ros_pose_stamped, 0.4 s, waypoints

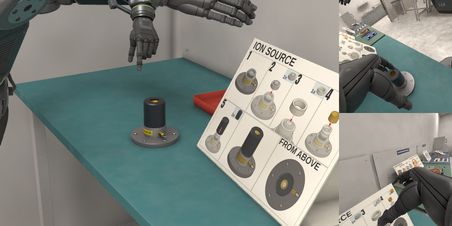R 514 -285 388, 80 16 -58, 36 -90 24, 81, tips 13 -10 103, 18 89 104, 3 90 105, -11 90 102, -24 88 86. L 482 153 182, -23 0 -97, 6 100 -1, 53, tips 13 5 105, 13 -84 105, 5 -36 62, -9 -34 55, -18 -33 50. Base. Camera 47 -1139 575, 35 86 -37, 92 -38 0
right_pose: {position: {x: 0.5138, y: -0.2847, z: 0.3879}, orientation: {x: 0.862, y: 0.221, z: 0.456, w: 0.021}}
right_gripper: {position: 0.0806}
right_thumb: {thumb_x: 0.0125, thumb_y: -0.0104, thumb_z: 0.1033}
right_index: {index_x: 0.0178, index_y: 0.0890, index_z: 0.1043}
right_middle: {middle_x: 0.0033, middle_y: 0.0896, middle_z: 0.1053}
right_ring: {ring_x: -0.0106, ring_y: 0.0899, ring_z: 0.1022}
right_little: {little_x: -0.0236, little_y: 0.0879, little_z: 0.0858}
left_pose: {position: {x: 0.4816, y: 0.1531, z: 0.1820}, orientation: {x: -0.031, y: -0.993, z: 0.001, w: 0.114}}
left_gripper: {position: 0.0525}
left_thumb: {thumb_x: 0.0127, thumb_y: 0.0051, thumb_z: 0.1047}
left_index: {index_x: 0.0127, index_y: -0.0837, index_z: 0.1053}
left_middle: {middle_x: 0.0054, middle_y: -0.0362, middle_z: 0.0624}
left_ring: {ring_x: -0.0088, ring_y: -0.0343, ring_z: 0.0549}
left_little: {little_x: -0.0183, little_y: -0.0326, little_z: 0.0496}
base: {forward: 0.0000, left: 0.0000, turn_left: 0.000}

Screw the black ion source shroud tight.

right_pose: {position: {x: 0.5139, y: -0.2848, z: 0.3878}, orientation: {x: 0.862, y: 0.220, z: 0.456, w: 0.021}}
left_pose: {position: {x: 0.4799, y: 0.1638, z: 0.1866}, orientation: {x: -0.011, y: -0.991, z: -0.002, w: 0.133}}
left_gripper: {position: 0.0527}
left_thumb: {thumb_x: 0.0132, thumb_y: 0.0052, thumb_z: 0.1046}
left_index: {index_x: 0.0122, index_y: -0.0831, index_z: 0.1055}
left_middle: {middle_x: 0.0055, middle_y: -0.0363, middle_z: 0.0625}
left_ring: {ring_x: -0.0088, ring_y: -0.0344, ring_z: 0.0551}
left_little: {little_x: -0.0181, little_y: -0.0326, little_z: 0.0496}
base: {forward: 0.0001, left: -0.0001, turn_left: 0.000}
